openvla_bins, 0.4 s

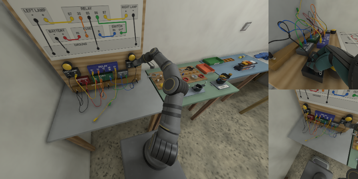R 7 -204 787, -19 3 98, -96 20 -19, 0, tips 16 31 103, 14 49 106, 6 37 53. Base. Head -15 48. Camera 669, 0 -67 -74

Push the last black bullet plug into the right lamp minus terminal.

127 130 126 128 128 128 0 128 119 134 126 137 135 128 128 128 128 128 128 128 128
